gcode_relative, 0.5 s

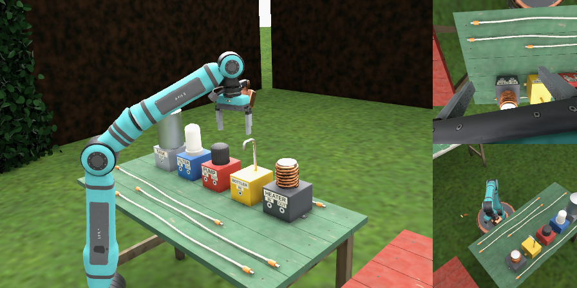R 434 -407 460, 0 0 -100, 0 100 0, 110. Camera -645 -1195 882, 73 59 -33, 61 -79 -7

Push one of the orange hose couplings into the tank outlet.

G91 G1 X0.0 Y62.3 Z-33.4 A0.0 B-4.6 C7.6 S46.5
